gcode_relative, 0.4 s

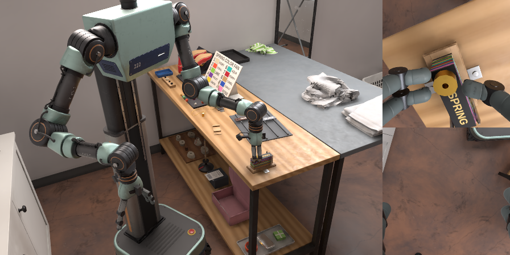R 347 -385 146, 0 0 -100, 0 100 0, 126, tips 0 -75 146, 12 74 147, -12 74 147. L 490 203 62, 0 0 -100, -59 81 0, 31, tips 0 25 129, 12 -23 131, -12 -23 131. Base. Camera 1056 -906 976, -55 66 -51, 79 60 -7

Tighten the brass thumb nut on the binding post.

T2 G91 G1 X-0.4 Y-1.8 Z0.7 A0.0 B0.0 C45.2 S31.1
